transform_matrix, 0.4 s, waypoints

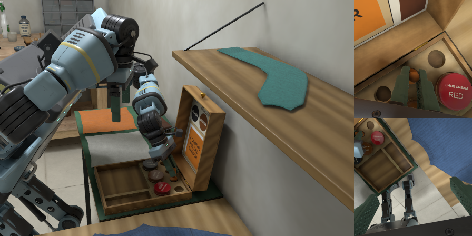R 432 -249 399, 0 0 -100, 0 -100 0, 110. L 577 -39 58, 48 -17 -86, -35 -94 0, 13. Base. Camera 621 -1094 799, -4 90 -44, 100 7 6
right matrix: 1.000 0.000 0.002 0.432 0.000 -1.000 0.003 -0.249 0.002 -0.003 -1.000 0.399; gripper: 0.110
left matrix: 0.807 -0.347 0.478 0.577 -0.300 -0.938 -0.174 -0.039 0.509 -0.003 -0.861 0.058; gripper: 0.013
base: 0.000 0.000 0.000

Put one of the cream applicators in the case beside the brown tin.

left matrix: 0.805 -0.352 0.478 0.577 -0.304 -0.936 -0.177 -0.039 0.510 -0.003 -0.860 0.058; gripper: 0.032
base: -0.001 0.000 0.000
